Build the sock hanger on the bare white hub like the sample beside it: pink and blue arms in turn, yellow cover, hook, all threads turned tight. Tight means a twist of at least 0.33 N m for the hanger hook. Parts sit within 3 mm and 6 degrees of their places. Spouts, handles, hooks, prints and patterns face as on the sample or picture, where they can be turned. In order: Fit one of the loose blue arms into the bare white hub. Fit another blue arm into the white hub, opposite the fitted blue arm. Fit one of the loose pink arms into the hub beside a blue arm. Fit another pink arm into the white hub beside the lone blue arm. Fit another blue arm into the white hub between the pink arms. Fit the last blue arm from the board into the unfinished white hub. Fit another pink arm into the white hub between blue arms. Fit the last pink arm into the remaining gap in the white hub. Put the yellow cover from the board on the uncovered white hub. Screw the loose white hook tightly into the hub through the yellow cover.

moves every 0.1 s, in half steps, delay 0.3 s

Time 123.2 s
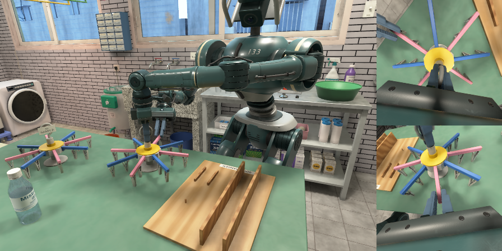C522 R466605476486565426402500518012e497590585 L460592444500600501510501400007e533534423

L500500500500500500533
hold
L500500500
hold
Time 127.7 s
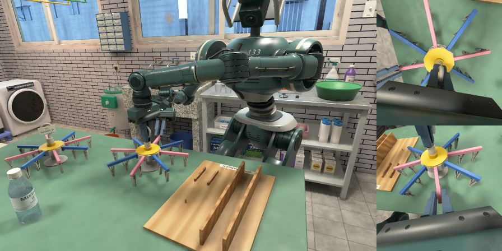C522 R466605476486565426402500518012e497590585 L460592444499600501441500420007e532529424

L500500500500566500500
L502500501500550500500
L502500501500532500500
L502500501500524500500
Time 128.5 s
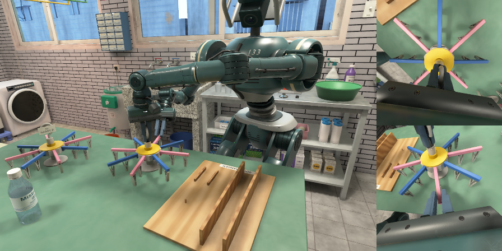C522 R466605476486565426402500518012e497590585 L460592444499600501406499467007e533529423

L500500500500558500500
L500500500500566500500
L500500500500568500500
L500500500500568500500
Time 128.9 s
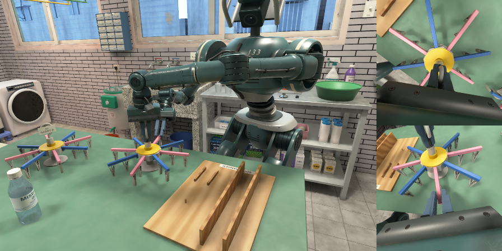C522 R466605476486565426402500518012e497590585 L460592444499600501401499488007e533530424

L500500500500568500500
L502500501500568500500
L502500501500566500500
L500500500500550500500
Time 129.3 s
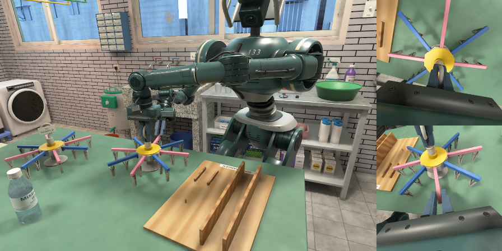C522 R466605476486565426402500518012e497590585 L460592444499600501409499541007e532531423

L500500500500534500500
L500500500500524500500
L500500500500522500500
L500500500500524500500
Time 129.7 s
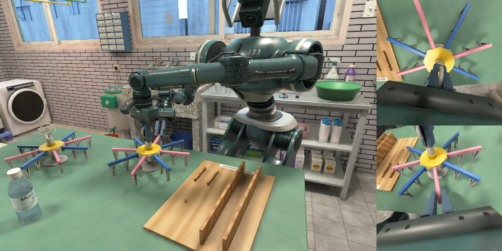C522 R466605476486565426402500518012e497590585 L460592444500600501431499572007e533531423

L500500500500526500500
L500500500500540500500
L500500500500558500500
L500500500500566500500
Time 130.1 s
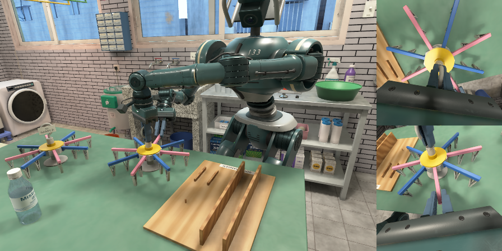C522 R466605476486565426402500518012e497590585 L460592444500600501444499583007e533531423

R500500500 L500500500500500500500
hold
hold
hold
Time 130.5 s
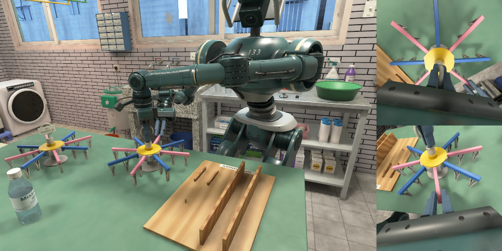C522 R467605476486565426402500518013e497590585 L460592444500600501477499597007e532531423

hold
L498500499500498500500
L498500499500506500500
L500500500500514500500
L500500500500520500500
